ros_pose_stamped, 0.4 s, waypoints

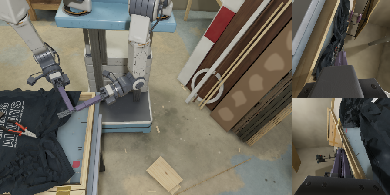R 728 -174 90, 81 47 -34, -30 -17 -94, 0. L 725 -145 88, 43 -88 -19, 39 -1 92, 0. Camera 1173 7 702, -63 13 -77, 9 99 10
right_pose: {position: {x: 0.7282, y: -0.1744, z: 0.0903}, orientation: {x: -0.709, y: 0.410, z: -0.286, w: 0.497}}
right_gripper: {position: 0.0001}
left_pose: {position: {x: 0.7250, y: -0.1446, z: 0.0884}, orientation: {x: 0.709, y: 0.305, z: 0.031, w: 0.635}}
left_gripper: {position: 0.0000}

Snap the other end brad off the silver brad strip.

right_pose: {position: {x: 0.7284, y: -0.1739, z: 0.0915}, orientation: {x: -0.710, y: 0.409, z: -0.287, w: 0.497}}
right_gripper: {position: 0.0000}
left_pose: {position: {x: 0.7239, y: -0.1453, z: 0.0855}, orientation: {x: 0.710, y: 0.306, z: 0.030, w: 0.633}}
